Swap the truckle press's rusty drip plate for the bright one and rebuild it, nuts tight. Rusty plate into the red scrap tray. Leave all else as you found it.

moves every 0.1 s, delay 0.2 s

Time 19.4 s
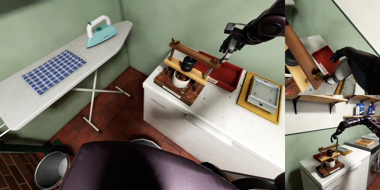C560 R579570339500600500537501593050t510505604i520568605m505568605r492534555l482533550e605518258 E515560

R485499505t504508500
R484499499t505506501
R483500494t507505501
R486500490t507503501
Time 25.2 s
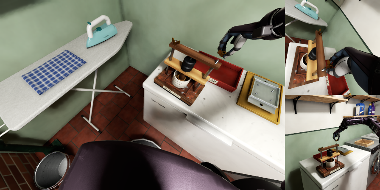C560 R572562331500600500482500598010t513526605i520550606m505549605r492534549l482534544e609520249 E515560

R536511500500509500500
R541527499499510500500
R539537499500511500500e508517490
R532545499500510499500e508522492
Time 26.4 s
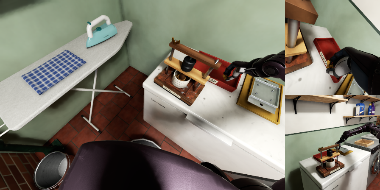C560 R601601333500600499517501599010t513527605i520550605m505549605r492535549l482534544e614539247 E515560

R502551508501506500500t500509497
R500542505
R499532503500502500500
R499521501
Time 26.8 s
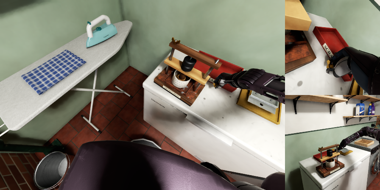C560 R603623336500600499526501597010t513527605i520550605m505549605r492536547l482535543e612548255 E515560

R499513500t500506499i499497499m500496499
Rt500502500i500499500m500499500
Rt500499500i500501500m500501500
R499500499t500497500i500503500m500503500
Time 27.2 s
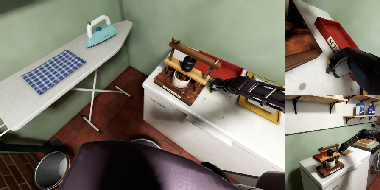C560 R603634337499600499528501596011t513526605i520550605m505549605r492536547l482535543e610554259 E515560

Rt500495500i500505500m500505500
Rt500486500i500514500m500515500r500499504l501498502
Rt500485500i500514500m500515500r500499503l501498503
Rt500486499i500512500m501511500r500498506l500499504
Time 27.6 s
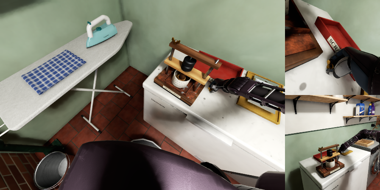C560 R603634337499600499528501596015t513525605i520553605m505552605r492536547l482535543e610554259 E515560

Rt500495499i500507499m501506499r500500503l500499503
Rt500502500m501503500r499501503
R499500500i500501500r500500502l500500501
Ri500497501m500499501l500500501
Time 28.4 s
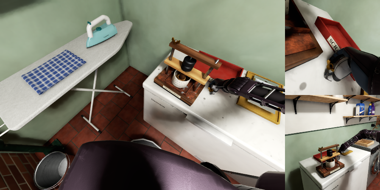C560 R603634337500600499528501596040t513514605i520566605m505566605r492535554l482533548e611554259 E515560

R499494499t500506499i499497499l501500498
R499484499t500498500i500499500m500501500r499500500l501500500
R499472500t500490501i500504500m500504501r500500502l500500501e503482495
R499463500t500489502i501505501m500505501r500499502
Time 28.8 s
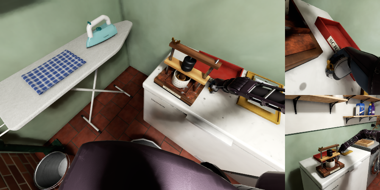C560 R603633337500600499528501596027t513523603i519563605m505562604r492534553l482533547e611553259 E515560

R500455499500501499500t500492501i500504500r500500502l500500502
R503448498t500496500m500502500
R507444497500501500500r500500501
R511442495
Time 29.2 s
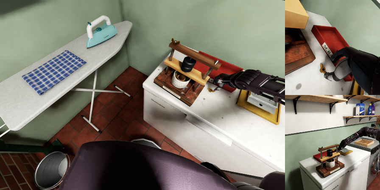C560 R603620337500600500528500596042t513513605i520567606m505567605r492534555l482533548e612547255 E515560

R513442494
R516444494500501500500e502482483
R515445497e500483489
R509447501e498483495
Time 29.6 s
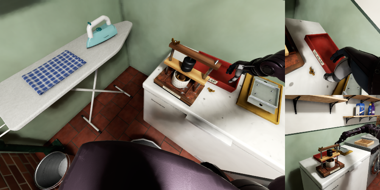C560 R608598335500600500529500596044t513511604i520568605m505567605r492534556l482533550e614539248 E515560

R494452508e495483507
R476458516e491479517
R461466522500501500500e487478526
R454473524e484478530
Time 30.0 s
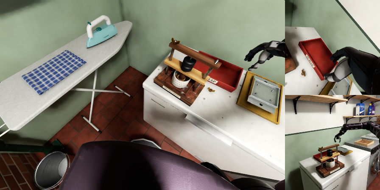C560 R611577336500600500530500595044t513511604i520568605m505567605r492534556l482533550e613532246 E515560

R450479524500501500500
R448482523500501500500
R447485523
R446487522500501500500
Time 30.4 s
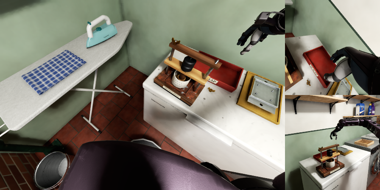C560 R595565344500600500531500595044t513511604i520568605m505567605r492534556l482533550e607523257 E515560

R445490522e471484532
R444493521e468485531
R444496520
R443499518501501500500
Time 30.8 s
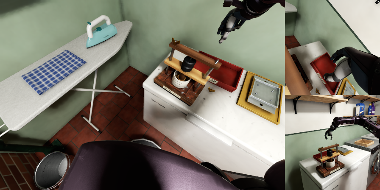C560 R574560353500600499532501595044t513511604i520568605m505567605r492534556l482533550e597517271 E515560

R445503517
R446508515e464498528
R452509513e467499523
R463509508500501500500
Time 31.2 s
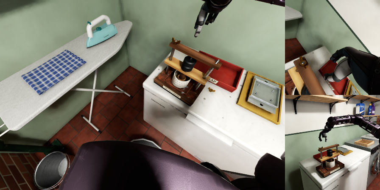C560 R552559361500600500533500594044t513511604i520568605m505567605r492534556l482533550e583513283 E515560

R477506504
hold
R498500500
hold
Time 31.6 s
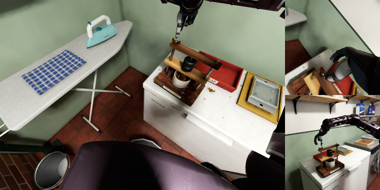C560 R537563365500600499534501594044t513511604i520568605m505567605r492534556l482533550e572514290 E515560

hold
R498499499
hold
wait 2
R499507498
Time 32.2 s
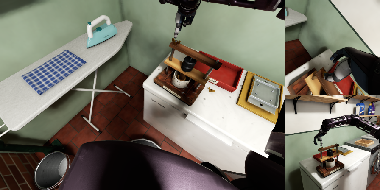C560 R536563365500600500534500594044t513511604i520568605m505567605r492534556l482533550e572514291 E515560

R499514498
R499519498
R500518498
R504512496
R509504495
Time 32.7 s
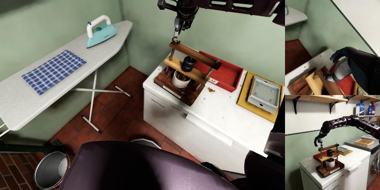C560 R536569365500600500534500594044t513511604i520568605m505567605r492534556l482533550e573517291 E515560

R513500497
R513499502
R511499507
R508499511e497501502
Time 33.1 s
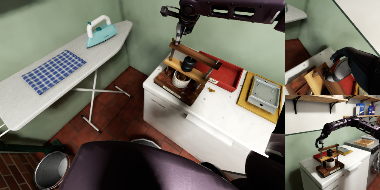C560 R540571364500600500534500594044t513511604i520568605m505567605r492534556l482533550e576518290 E515560

R504499514t498503500
R499499515t497505500
R493499514t498506500
R488500511t500507500
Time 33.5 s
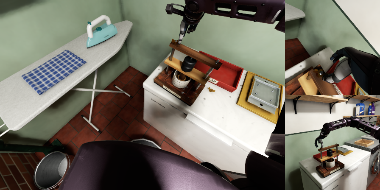C560 R543571368500600499534501594048t513507604i520568605m505567605r492534556l482533550e575518291 E515560

R485500507t502507500
R483499502t504507500
R483499496t505505500
R485499492t506503500
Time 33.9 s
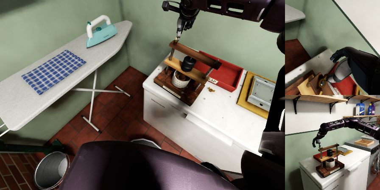C560 R540571372500600499534501594045t508510604i520568605m505567605r492534556l482533550e570520294 E515560

R488500488t506501500
R492500485t507499501
R497500483t507495501
R502500483t505492501
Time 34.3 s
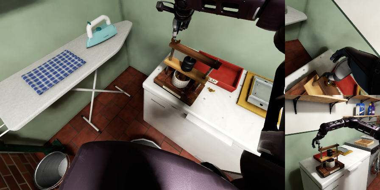C560 R535570370500600500534500594037t510518604i520568605m505567605r492534556l482533550e569519294 E515560

R508500486t502491501
R512499491t499491500e511496492
R514499497t497492500e509497494
R514499502t495494500
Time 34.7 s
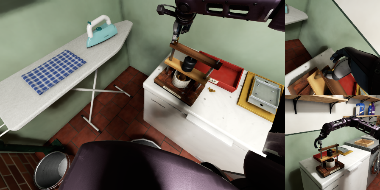C560 R537570365500600500534500594040t518515605i520568605m505567605r492534556l482533550e574517291 E515560

R513500507t493496500
R510500510t492499500
R505499513t491503500
R500499515t493506499
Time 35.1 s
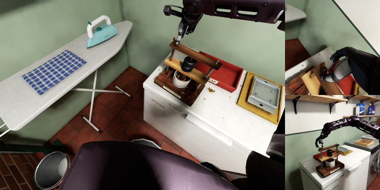C560 R542571365500600500534500594050t518505605i520568605m505567605r492534556l482533550e576518290 E515560

R494499514t495508499
R489500511t498510499
R485500507t501509500
R483499503t504509500
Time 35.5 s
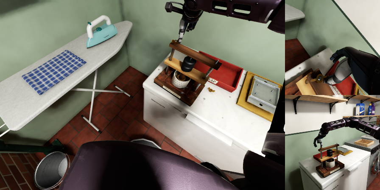C560 R542571371500600499534501594050t507505604i520568605m505567605r492534556l482533550e572520294 E515560

R483499497t506507501
R485499492t508506501
R488499488t509503501
R491500485t509499501e503491494
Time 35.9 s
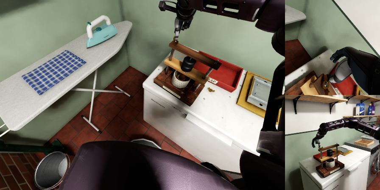C560 R537571372500600500534500594042t506513603i520568605m505567605r492534556l482533550e569520295 E515560

R496500484t509494501e507493493
R500500483t507489502e510494492
R506500485t504486501
R512500490t500487501
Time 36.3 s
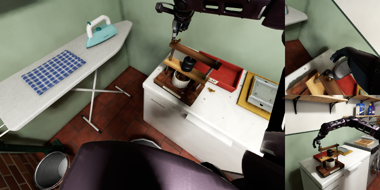C560 R535570367500600500534500594032t514523603i520568605m505567605r492534556l482533550e570517292 E515560

R515500496t498489500
R515499502t495492500
R512499506t494495500
R509499510t493499500
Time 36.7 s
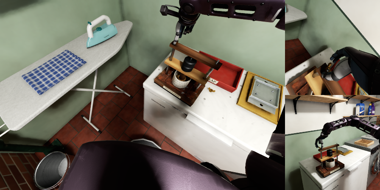C560 R539570364500600500534500594045t520510605i520568605m505567605r492534556l482533550e575517290 E515560

R505499513t492503500
R501500514t492506500
R499500510t493509500
Rt496511500
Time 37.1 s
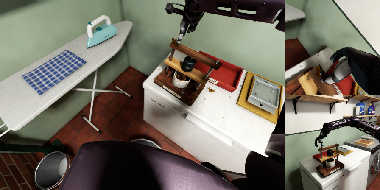C560 R543570368500600499534501594054t516501604i520568605m505567605r492534556l482533550e576519291 E515560

Rt500512500
Rt502511499
Rt503509499
R497499502t504507499
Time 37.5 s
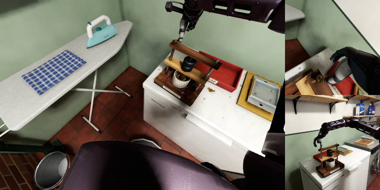C560 R543570370500600500534500594048t508507604i520568605m505567605r492534556l482533550e574519292 E515560

R492499506t504504500
R487499507t505503500
R483499505t505501501
R483499500t505499501
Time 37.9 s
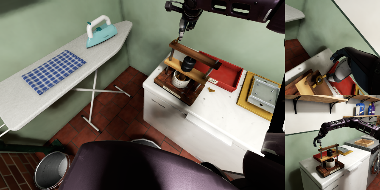C560 R542570371500600500534500594041t509515603i520568605m505567605r492534556l482533550e572520293 E515560

R484499494t505498501
R487499490t505497501e497493498
R490500486t505496501
R494500484t504494501
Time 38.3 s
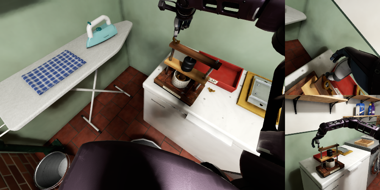C560 R537570372500600500534500594039t511516604i520568605m505567605r492534556l482533550e569520295 E515560

R500499484t502493500
R506499486t500493500
R510499489t498493500
R513499493t496494500
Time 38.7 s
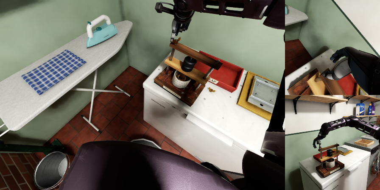C560 R535570367500600500534500594040t517515605i520568605m505567605r492534556l482533550e571517292 E515560

R515499498t495495500
R514499503t494497499
R512500508t494499499
R508499512t493502499
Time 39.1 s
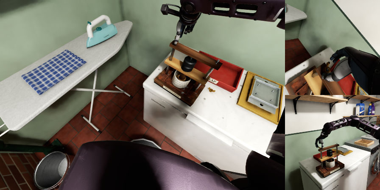C560 R540570364500600500534500594047t517508605i520568605m505567605r492534556l482533550e576517290 E515560

R503500514t494505500
R497499514t496507500
R492500513t498508500
R487500510t500509500
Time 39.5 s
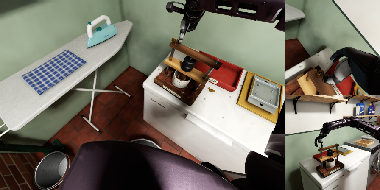C560 R543570369500600499534501594051t510504604i520568605m505567605r492534556l482533550e574519292 E515560

R484500506t502509500e486498506
R483499501t505508501
R483499496t507506501
R485499491t508505501
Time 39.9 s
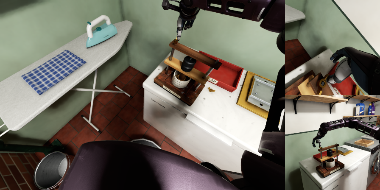C560 R540570372500600499534501594045t506510604i520568605m505567605r492534556l482533550e570520294 E515560

R488499487t509502501
R493500484t509498501
R498500483t508493501
R503500484t506491500
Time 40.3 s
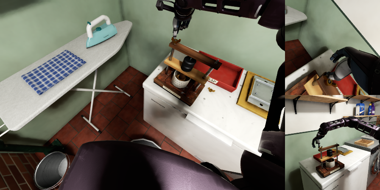C560 R535570370500600500534500594035t509520604i520568605m505567605r492534556l482533550e569518294 E515560

R508500487t502489500
R513499492t498490500
R515499498t496492500
R514499500t494494500
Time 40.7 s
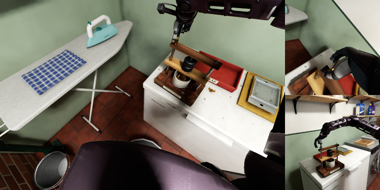C560 R537570364500600500534500594040t519515604i520568605m505567605r492534556l482533550e574516291 E515560

R513500497t493497500
R507500494t492500500
R495500494t493503500
R484500495t497504500e492494502
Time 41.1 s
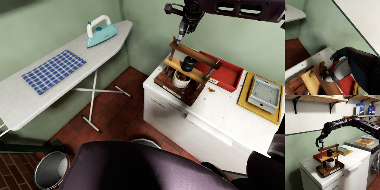C560 R542570364500600500534500594050t517505604i520568605m505567605r492534556l482533550e578517289 E515560

R479500495t500504500
R481500495t502503500
hold
R497500499
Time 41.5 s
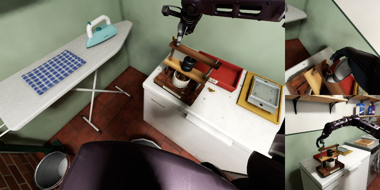C560 R539570362500600500534500594046t511509604i520568605m505567605r492534556l482533550e575515289 E515560

hold
hold
Rt500505500i500495500m500495500
hold
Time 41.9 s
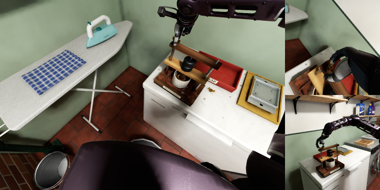C560 R536570361500600500534500594044t513511604i520568605m505567605r492534556l482533550e574515290 E515560

Rt500505500i500495500m500495500
Rt500504500i500495500m500495500
Rt500504500i500495500m500495500
Rt500504500i500495500m500495500
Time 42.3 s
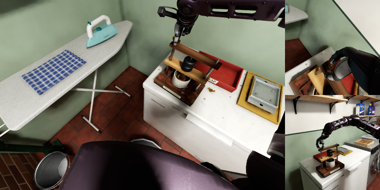C560 R536570361500600500534500594035t513515604i520563605m505562605r492534556l482533550e575515290 E515560

Rt500504500i500495500m500495500
Rt500504500i500495500m500495500
Rt500504500i500495500m500495500
Rt500505500i500495500m500495500
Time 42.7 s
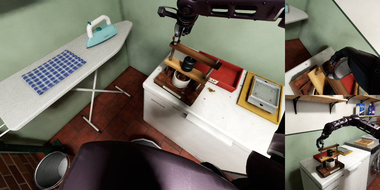C560 R536570361500600500534500594024t513520605i520557605m505556605r492534556l482533550e575515290 E515560

Rt500505500i500495500m500495500
Rt500505500i500495500m500495500
Rt500505500i500495500m500499500
Rt500503499i500498499m500498499
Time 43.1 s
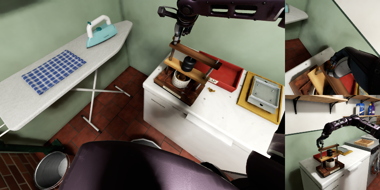C560 R536570361500600500534500594014t513525605i520551606m505551606r492534556l482533550e575515290 E515560

Rt500507498i499497499m500496498r500500498l500500499
Rt500509497i499496498m499495497l500500498
R498500499501498500500r500500497
R498499499501486500500i499495498m500495498l501500498
R498499499500471500500t500506498i500496499m500496499r500500498l501500498
